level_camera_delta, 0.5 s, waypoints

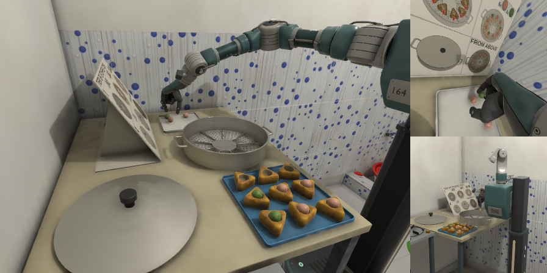R -132 327 900, 1 100 0, -93 1 37, 22, tips 15 21 125, 15 73 126, 7 44 74, -10 40 66, -21 39 60. Base. Camera 1194, 1 45 89, 100 -3 0

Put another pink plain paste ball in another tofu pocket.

R489523519500499501501t500500500i500500500m500500500r500500500l500500499 B500500500
